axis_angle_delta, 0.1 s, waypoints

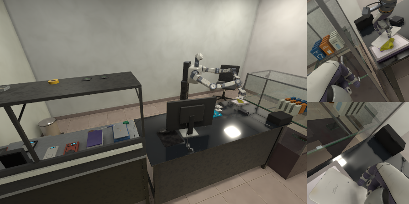R 760 -237 852, -3 1 -100, 89 -46 -3, 37, tips 14 11 124, 15 80 122, 7 45 63, -10 43 56, -22 42 51. L 664 94 938, -1 -21 -98, -76 63 -13, 21, tips 15 -21 124, 15 -72 125, 6 -43 74, -10 -40 66, -21 -40 59. Base. Camera 523 -2408 1710, -43 79 -45, 89 46 -3

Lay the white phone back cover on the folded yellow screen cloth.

right position: 0.1 0.0 -0.7; rotation: 0.14 -0.90 0.40 0.3; gripper: 2.2; thumb: 0.0 1.0 -0.1; index: 0.1 -0.8 -0.1; middle: 0.0 0.0 0.1; ring: 0.0 -0.1 0.0; little: 0.0 0.0 0.0
left position: -0.1 -0.1 0.0; gripper: 2.1; thumb: 0.0 0.0 0.0; index: -0.1 -0.1 0.0; middle: 0.0 -0.1 0.0; ring: 0.0 0.0 0.0; little: 0.0 0.0 0.0
base: 0.0 0.0 0.0
